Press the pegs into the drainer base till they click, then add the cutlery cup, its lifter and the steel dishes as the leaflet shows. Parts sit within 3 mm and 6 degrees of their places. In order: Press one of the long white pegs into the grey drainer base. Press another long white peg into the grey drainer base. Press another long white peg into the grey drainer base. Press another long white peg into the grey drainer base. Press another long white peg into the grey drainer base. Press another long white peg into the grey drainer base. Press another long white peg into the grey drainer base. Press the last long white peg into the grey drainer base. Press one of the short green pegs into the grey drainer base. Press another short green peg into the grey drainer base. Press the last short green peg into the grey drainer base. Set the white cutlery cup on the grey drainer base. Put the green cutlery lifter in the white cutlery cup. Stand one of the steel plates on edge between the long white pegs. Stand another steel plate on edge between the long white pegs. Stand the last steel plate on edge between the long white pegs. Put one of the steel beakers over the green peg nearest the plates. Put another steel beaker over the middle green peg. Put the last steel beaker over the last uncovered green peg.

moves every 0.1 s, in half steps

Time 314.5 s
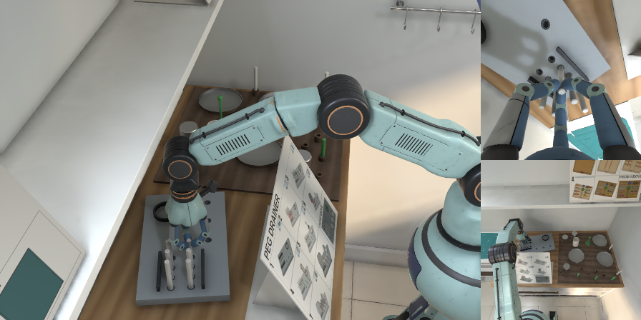C540 R463760487500600498532498405007t500490645i510506645m489506645e544669492

R500506500t500497500i502501500m497501500
R499504501t500495500i504502500m496502500
R497498500t500484501i512507501m488508501
R500494500t500485501i513508501m487508501
R501482499t500489501i510506501m492505501
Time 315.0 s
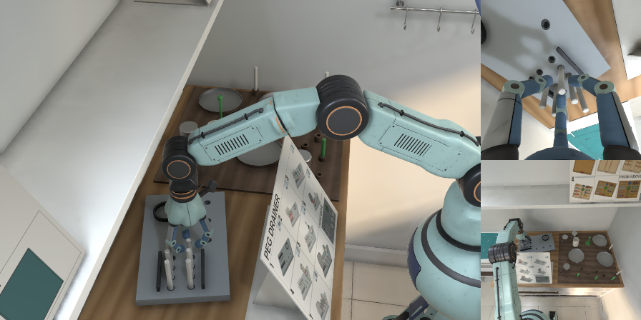C540 R463760487501600498532498405035t500475646i521512646m477513646e544669492

R500468503i504503501
R499462517500506503500
R503466535498512504500
R506470563498516504500
R509474587501522504500
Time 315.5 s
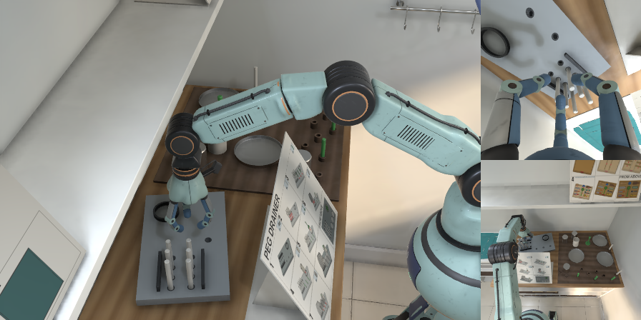C540 R463751497498600498523498403038t500473646i523514647m476513646e547663496

R515482598503524506500
R518490605503524506500
R521496606503524503500
R521500606503524503500
R523504604501524504500
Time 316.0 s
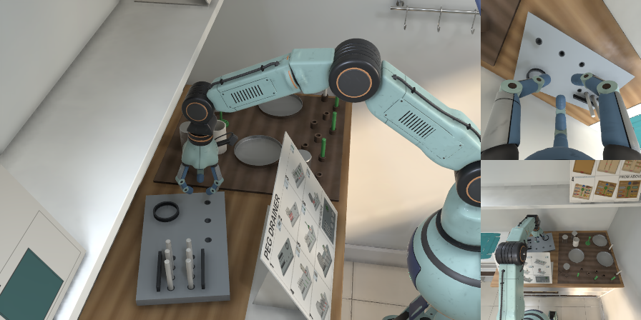C540 R468749526493600500500500400038t500473646i523514647m476513646e552658508

R526506604503524506500
R527506606504524504500
R524508600503522503500
R521508587503520503500
R517506574503516503500
